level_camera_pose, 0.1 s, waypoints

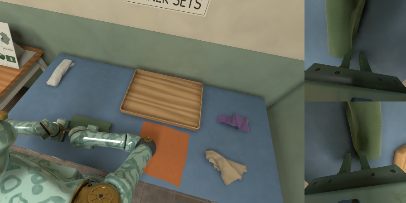R -259 848 289, 9 94 34, 23 -35 91, 24. L -418 853 323, 9 94 34, -22 35 -91, 24. Base. Camera 874, 4 85 53, 100 -5 0
R435712322509594534523465591024 L396713331509594534478535409024 B500500500

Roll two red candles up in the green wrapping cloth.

R435710321509593534522465591024 L395712330509594533478534409024 B500501500
